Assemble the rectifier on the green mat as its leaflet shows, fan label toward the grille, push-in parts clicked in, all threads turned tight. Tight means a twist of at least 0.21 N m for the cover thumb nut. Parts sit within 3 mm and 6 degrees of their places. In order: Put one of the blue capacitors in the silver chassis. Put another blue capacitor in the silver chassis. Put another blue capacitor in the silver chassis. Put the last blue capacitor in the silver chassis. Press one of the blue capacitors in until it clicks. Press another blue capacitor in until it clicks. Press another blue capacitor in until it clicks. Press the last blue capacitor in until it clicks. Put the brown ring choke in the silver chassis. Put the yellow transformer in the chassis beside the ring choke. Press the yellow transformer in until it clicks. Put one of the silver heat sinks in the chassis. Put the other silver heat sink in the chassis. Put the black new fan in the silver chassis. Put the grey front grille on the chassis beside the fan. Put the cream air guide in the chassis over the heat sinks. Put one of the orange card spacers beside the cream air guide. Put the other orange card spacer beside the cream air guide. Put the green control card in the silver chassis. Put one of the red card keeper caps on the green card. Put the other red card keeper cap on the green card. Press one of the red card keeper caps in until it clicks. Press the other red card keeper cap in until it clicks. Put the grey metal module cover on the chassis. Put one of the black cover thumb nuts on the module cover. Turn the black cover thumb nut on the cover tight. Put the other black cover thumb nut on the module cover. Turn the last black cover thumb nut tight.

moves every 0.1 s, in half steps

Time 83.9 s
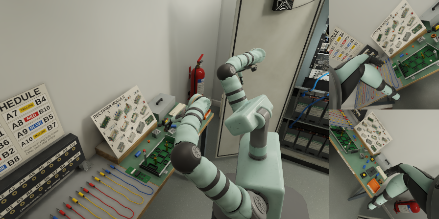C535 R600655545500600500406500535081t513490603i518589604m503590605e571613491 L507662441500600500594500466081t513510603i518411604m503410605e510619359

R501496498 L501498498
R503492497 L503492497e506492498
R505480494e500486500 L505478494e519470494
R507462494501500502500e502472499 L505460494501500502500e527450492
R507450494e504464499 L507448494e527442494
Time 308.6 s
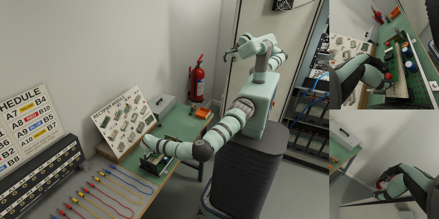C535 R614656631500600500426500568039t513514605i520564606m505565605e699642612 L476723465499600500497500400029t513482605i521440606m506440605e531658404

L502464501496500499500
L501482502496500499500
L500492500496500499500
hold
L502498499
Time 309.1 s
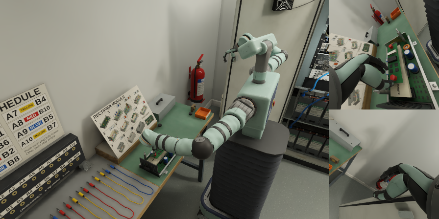C535 R614656631500600500426500568039t513514605i520564606m505565605e699642612 L476719465500600496497496400029t513482605i521440606m506440605e531655405

hold
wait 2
Lt500494500i499506500m500505500
hold
Lt500494500i500506500m500505500
Lt500495500i500506500m500505500
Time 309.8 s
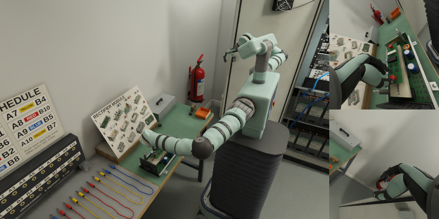C535 R614656631500600500426500568039t513514605i520564606m505565605e699642612 L476719465500600497497497400018t513476605i520446606m506445605e531655405

Lt500495500i500506500m500505500
Lt500494500i500506500m500505500
Lt500494499i500507499m500505500
Lt500494499i500507499m500505500
Lt500495500m500505500
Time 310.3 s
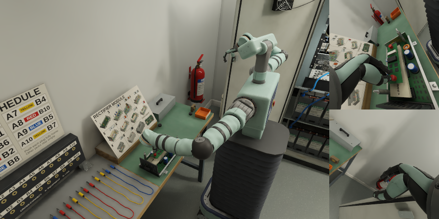C535 R614656631500600500426500568039t513514605i520564606m505565605e699642612 L476719465500600497497497400001t513468604i520456605m506453605e531655405

Lm500505500
Lt500496500i500501500m500504500
Lt500496499i499503500m500502499
Lt501491497i498505499m499504498
Lt500492497
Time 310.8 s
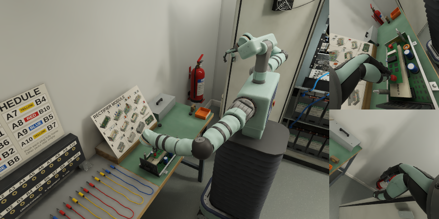C535 R614656631500600500426500568039t513514605i520564606m505565605e699642612 L476719465500600497497497400000t513464605i520458606m505457605e531655405

Lt500496499i499503499m500502499
Li500502499
Lt501497499
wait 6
Lt500496499i500499500
hold
hold
hold
hold
Li501499500
hold
L501502498
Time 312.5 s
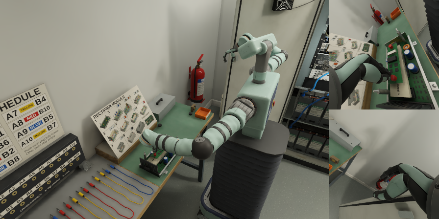C535 R614656631500600500426500568039t513514605i520564606m505565605e699642612 L476719465500600497497497400000t512466605i520460605m506458605e531655405

L501512498499502498500
L499516498
L500514500
L502512499
L504514499i500499500
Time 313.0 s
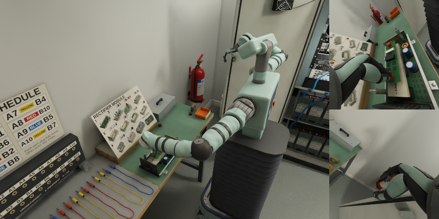C535 R614656631500600500426500568039t513514605i520564606m505565605e699642612 L476722465500600497496497400000t512466605i520461605m506459604e530658405

L501522498t501492498i499501500m500502500
L501530498500500500500t502485494i498505498m499505498
L501530496
L498530494
hold
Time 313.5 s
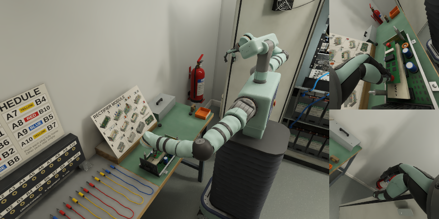C535 R615656631500600500426500568039t513514605i520564606m505565605e699642612 L476723466499600497496497400000t511468605i519462604m505461603e530659406

hold
L498512494
L499494498
L511480516
L526470538t503487496i499503499m500503499e498474501
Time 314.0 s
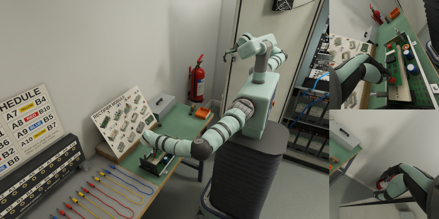C535 R613656631500600500426500568039t513514605i520564606m505565605e699642612 L477721468500600496496496400000t511465604i519461604m505460604e530657405

L546476564t502489497i500502499m500503499
L560486585
L558494585t502493498i500501500m500502499
L548500573t501496499i500498501m500501500
L537508554t501496499
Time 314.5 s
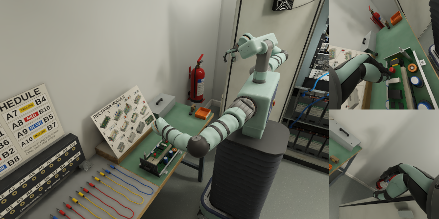C535 R614656631500600500426500568039t513514605i520564606m505565605e699642612 L491719489500600496496496400000t512465605i520459605m505459605e527657408

L525514534
L513514517t501498499m500500499
L506512505
L502514499t500497499m500501499
L501518498t501492497i499505498m500504499
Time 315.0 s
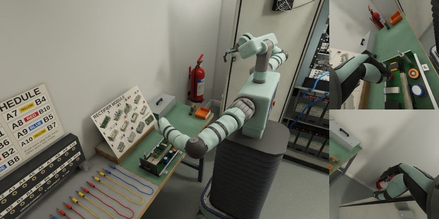C535 R614656631500600500426500568039t513514605i520564606m505565605e699642611 L493722492500600497496497400000t512466605i520459605m505460604e526660410

L501524498t501490497
L501528498
L499528498
Lt502487496i498503498
hold
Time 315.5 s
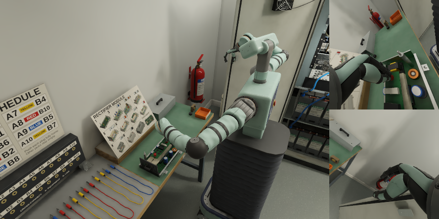C535 R615656631500600500426500568039t513514605i520564606m505565605e699642611 L493723492499600497496497400000t511467605i520460604m505462603e526661411

Lt502485495i498505498m500502500
L498524494t503484495
L499508496t503483494i498506498m500503499
L499488496
L499464496
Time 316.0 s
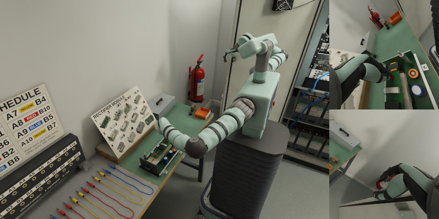C535 R613656631500600500426500568039t513514605i520564606m505565605e699642612 L493721492500600496496496400000t513465605i520461605m506461604e526660410

L499446498t500496499i500499501m499499501
L503460497
L504482499t500495499
Lm500500499
Lt501496498
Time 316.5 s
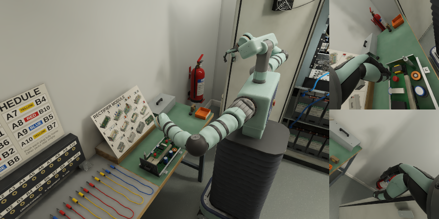C535 R614656631500600500426500568039t513514605i520564606m505565605e699642612 L493715492500600497496497400000t512465605i520460605m505459605e526656409

hold
Lt501495498m500501500
hold
L501498498
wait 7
L502498499
hold
Lt500496499
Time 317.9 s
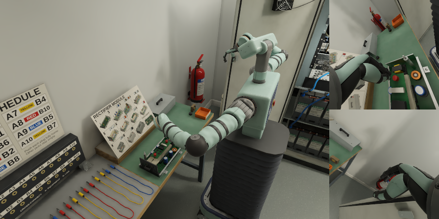C535 R614656631500600500426500568039t513514605i520564606m505565605e699642611 L493715492500600497496497400000t512465605i520460605m505459605e526656409

hold
hold
Lt500496499i500499500
hold
Lt500497499
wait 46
Li500500499
hold
hold
hold
hold
hold
hold
hold
hold
hold
hold
hold
hold
hold
hold
hold
hold
hold
Li501498501
hold
Lt500497498
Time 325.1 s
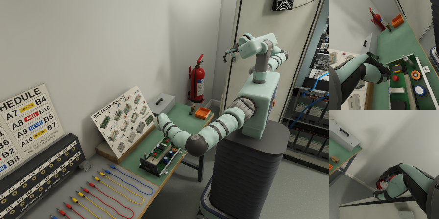C535 R614656631500600500426500568039t513514605i520564606m505565605e699642611 L493715492500600497496497400000t512465605i521458605m505459605e526656409

hold
Lt499497498i499501499
Rt500505500i500496500m500497500 L501492498t499496498i499502499m500501499
Rt500505499i500497499m500498499 L503474489500494500500
R499498498t500509499i500495499m500496499 L506452477500486500500
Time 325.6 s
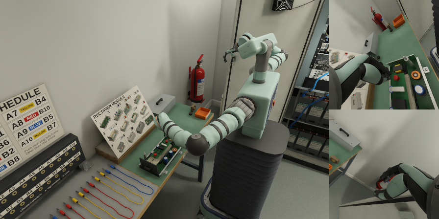C535 R613656631500600500426500568032t513518604i520561605m505563605e699642611 L493712490500600496499496400000t512465604i520459605m505459604e527654409

R479498494t500501500i500499500m500499500 L509430458500472500500
R453502489501498502500t500503500i500498500m500498500 L512414442502458499500
R423520485t500498500i500500501 L513408438502446499500
R399538482502496501500i500500501m500499500 L513408436502438499500
R386546481503494503500i500501500 L511410436502436499500e608350519
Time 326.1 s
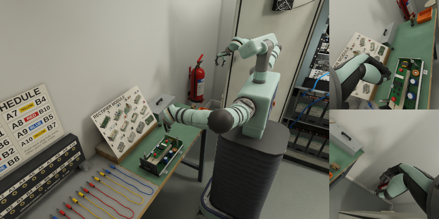C535 R597661628500600501425499566029t513519604i520560606m505560605e688630620 L496691476501600498540498408000t512465604i520459605m505459604e545619403

R384550482501494504500i500500499 L511410438501436502500e612382526
R386548479501494504500 L511408438501436502500e613412523
R385546477502492506500 L512408434500438500500e609440516
R385548477504492505500 L512412434500444500500t500496499e594480495
R385548477504492505500 L510418441500454500500e572520469
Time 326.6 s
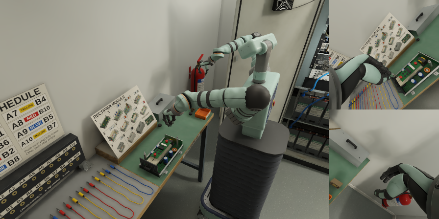C535 R562676622498600503421497561029t513518604i520560605m505560605e654614628 L499664458500600500586500450000t512465604i520459605m505459604e575598407

R384548475504492505500 L508434450500466500500e545538460
R385548477502492506500 L505450461500478500500e523536466
R383548478502492508500 L502470479498490501500e509520481
R384548480504492507500 Le499508496
R386548481504492505500
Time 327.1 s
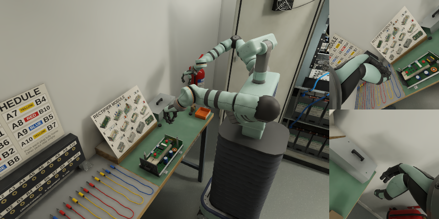C535 R530690615495600505417493555029t513518604i520560605m505560605e619618626 L500656452500600501593500462000t512465604i520459605m505459604e582605401

R386548481502492506500
R386546481502494506500
R388546479502494506500 Lm499501500
R388546479504494505500
R388546481504494505500 Lt500497499
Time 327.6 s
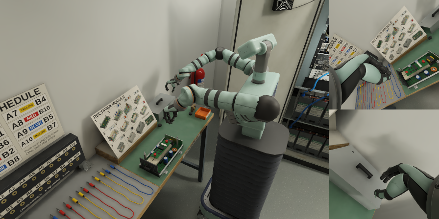C535 R498704610492600506414491550029t513518604i520560605m505560605e592633614 L500656452500600500593500462000t512465604i520459605m504459605e582605401

R397544484502496506500
R411540486502496506500
R437534491
R461526495
R483512499
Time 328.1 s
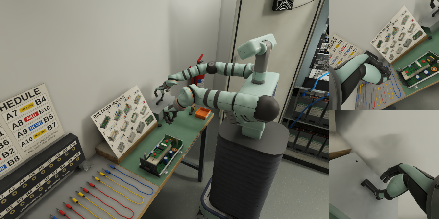C535 R479714606491599506413489548029t513518604i520560605m505560605e576652596 L500656451500600500593500462000t512465604i520459605m504459605e582605401

Lm501501500
Lt500496499
hold
R502498501
hold
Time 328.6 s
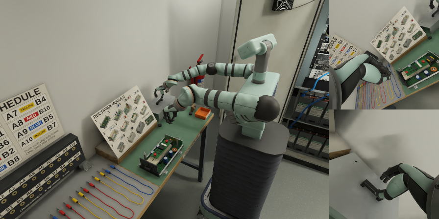C535 R479715606490599506413488548029t513518604i520560605m505560605e576653594 L500656452500600500593500462000t512465604i520459605m505459605e582605401

L504496501
hold
hold
hold
R505518503 Lt500497498
R506540505
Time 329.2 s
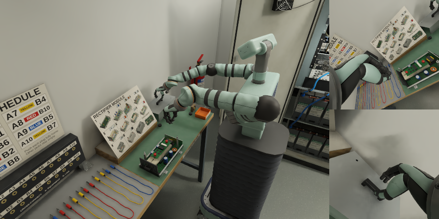C535 R479718607490599506413488548029t513518604i520560605m505560605e576654594 L500656452500600500593500462000t513465604i520459605m505459605e582605401

R506542507
R506532507
R507516502
hold
hold
hold
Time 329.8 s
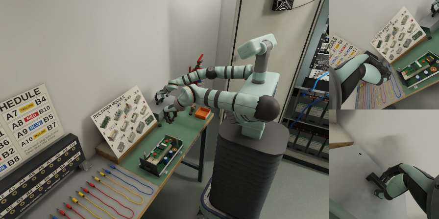C535 R480724607490599506413488548029t513518604i520560605m505560605e575660592 L500656452500600500593500462000t513465603i520459605m505459605e582605401

hold
hold
hold
R506496500
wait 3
Rt500504500i500496500m500496500
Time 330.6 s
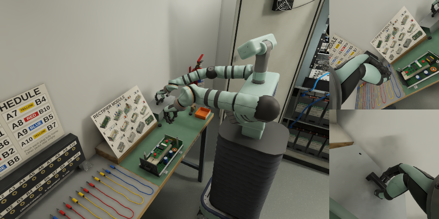C535 R480724608490599506413488548029t513518604i520560605m505560605e576660593 L500656452500600500593500462000t513465603i520459605m505459605e582605401

hold
Rt500504500i500496500m500496500
Rt500504500i500496500m500496500
Ri500496500m500496500
Rt500503500i500496500m500496500 Lt499496499
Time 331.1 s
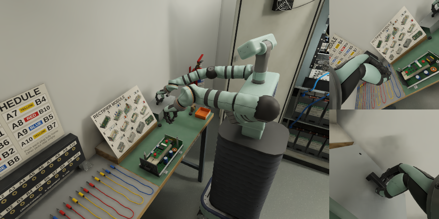C535 R480724608490599506413488548017t513524604i520554605m505554605e576660593 L500656452500600500593500462000t513465603i520459605m505459605e582605401

Rt500503500i500498500m500495500
Rt500504500i500501500m500501500 L504496501
hold
Rt499504500
Rt499504500
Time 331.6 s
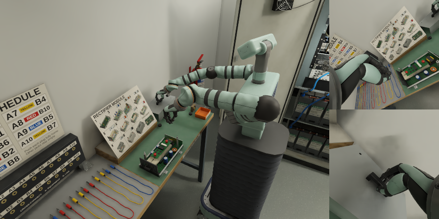C535 R480724607490599506413488548013t513529605i520555605m505555605e576660593 L500656452500600500593500462000t512465604i520459605m505459605e582605401

Rt500504500
Rt500503499i499498499m500498499
Rt501510496i499494498m500494498
Rt502516493i499491498m500491497
Rt502517493
Ri499492498m499492497
hold
hold
Rt503516493
Lt500497499
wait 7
R514472492
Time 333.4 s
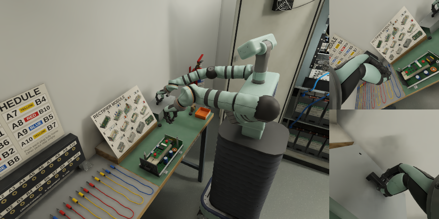C535 R480724607490599506413488548009t513531604i520553605m505553605e576660593 L500656452500600500593500462000t512465604i520459605m505459605e582605401

R530446483
R558426469
R584416451
R596414443498500501500
R597416440
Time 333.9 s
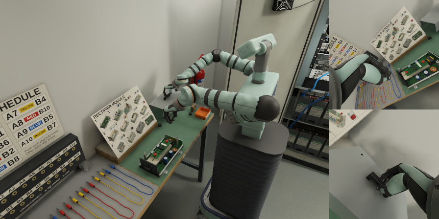C535 R498705596488599506413487547009t514531604i520553605m505552605e585635607 L500656452500600500593500462000t512465604i520459605m505459605e582605401

R593422442
R586426446
R574436453
R560450464
R536468479
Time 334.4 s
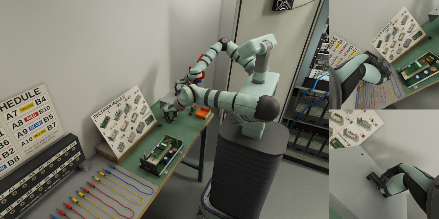C535 R518690584489599506413487547009t514531604i520553605m505552605e596616611 L500656452500600500593500462000t512465604i520459605m505459605e582605401

hold
hold
hold
hold
Lm499500500
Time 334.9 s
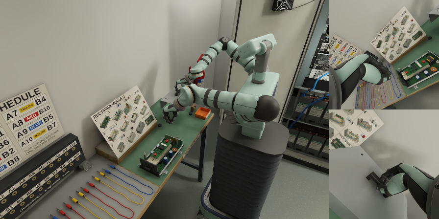C535 R518690583489599506413488547009t514531604i520553605m505552605e597615610 L500656452500600500593500462000t512465604i520459605m505459605e582605401

B500504500
B500511500
B500519500
Lm500501499 B500527500
B500535500
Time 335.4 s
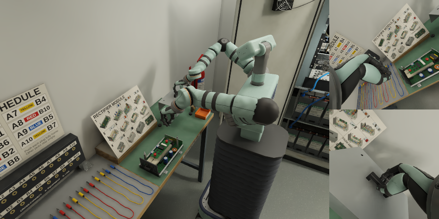C535 R513690576489599505413488548009t514531604i520553605m505552605e593615604 L495655445500600500593500462000t512465604i520459605m504459605e578605394

B500542500
Lt500496499 B500548500
B500554500
B500559500
B500562500
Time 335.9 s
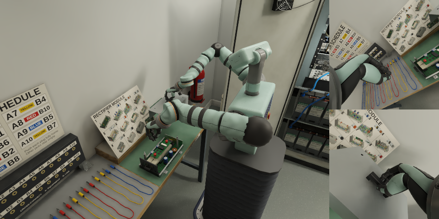C535 R498689551489599505413488548009t514531604i520553605m505552605e578615581 L480656419500600500593500462000t512465604i520459605m505459605e563605371

B500565500
B500568501
B500570501
Lm501502500 B500570500
R504494499 B500569500
